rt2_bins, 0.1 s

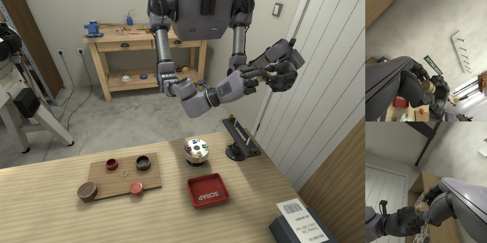R 589 -12 348, 0 100 0, 49 0 87, 21, tips 16 29 124, 22 66 125, 5 65 124, -12 43 56, -28 40 51. L 588 15 350, -1 -100 1, -100 1 2, 36, tips 15 -21 124, 23 -72 125, 5 -72 125, -11 -40 66, -27 -37 60. Base. Camera 1016 -390 600, -73 22 -65, 28 96 2

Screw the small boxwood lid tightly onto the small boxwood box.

0 128 128 128 129 87 128 237 128 128 128 128 128 128 128 128 128 128 128 128 128 128 128 128 127 128 128 169 128 158 128 128 128 128 128 128 128 128 128 128 128 128 128 128 128 128 128 128
